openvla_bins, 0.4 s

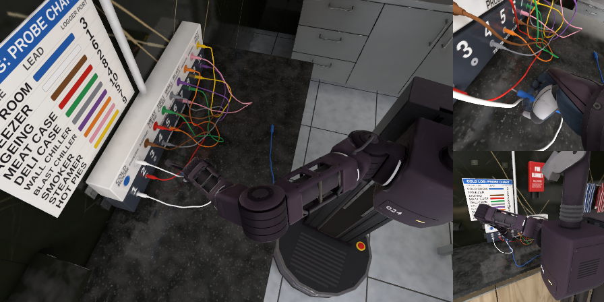R -132 85 926, -44 55 71, 35 -63 70, 2, tips 15 28 90, 15 48 91, 6 38 53, -9 36 47, -19 35 43. Base. Camera 903, -3 -50 -87

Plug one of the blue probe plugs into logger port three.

85 111 149 126 123 120 0 128 133 125 129 124 126 128 128 128 128 128 128 128 128 128 128 128 128
